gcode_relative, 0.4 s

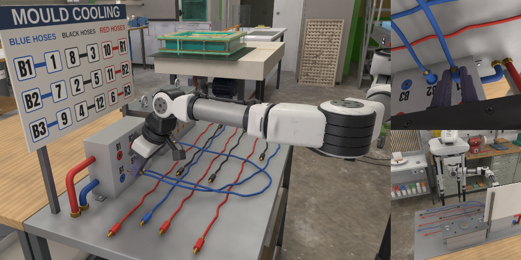R 843 291 81, 49 1 -87, 0 100 1, 14. Base. Camera 424 891 489, 35 -85 -38, -93 -38 -2

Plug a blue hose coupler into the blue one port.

G91 G1 X7.3 Y-0.8 Z-21.9 A0.0 B-0.1 C-0.3 S0.0
